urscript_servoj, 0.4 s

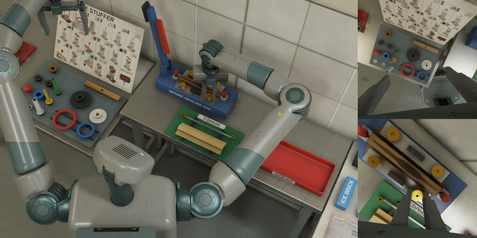R joints 108 48 -103 104 -78 87 -126, 596 -280 907, 0 0 -100, 1 -100 0, 24. L joints 135 20 -125 56 -47 102 -153, 682 230 1192, 0 0 -100, 0 -100 0, 128. Torso joints 571. Base. Camera -488 -181 2447, 53 1 -85, 0 -100 -2
servoj([1.8893, 0.8321, -1.8031, 1.8122, -1.3680, 1.5223, -2.1957]) # right
rq_move(207) # right
servoj([2.3555, 0.3422, -2.1822, 0.9698, -0.8215, 1.7724, -2.6677]) # left
rq_move(0) # left
set_torso([0.571])
set_base([0.000, 0.000, 0.0000])

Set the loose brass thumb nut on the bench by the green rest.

servoj([1.8693, 0.8348, -1.7709, 1.8066, -1.3720, 1.5427, -2.7565]) # right
rq_move(223) # right
servoj([2.3552, 0.3427, -2.1824, 0.9714, -0.8217, 1.7711, -2.6671]) # left
set_base([0.000, 0.000, -0.0002])
